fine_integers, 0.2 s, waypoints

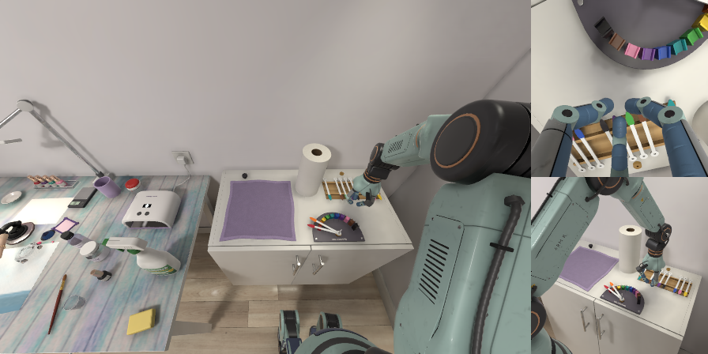R 477 -135 70, 0 0 -100, 71 70 0, 17, tips 0 -17 147, 14 8 147, -14 8 146. Base. Camera 51 215 697, 65 4 -76, 6 -100 0
47744,-13497,7010,12121,28979,-10,1676,0,-1681,14710,1391,825,14665,-1395,815,14630,0,0,0

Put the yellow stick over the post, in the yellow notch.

51367,-17979,6900,22918,21434,24,1602,0,-1678,14714,1353,841,14671,-1378,762,14629,-2,-23,0
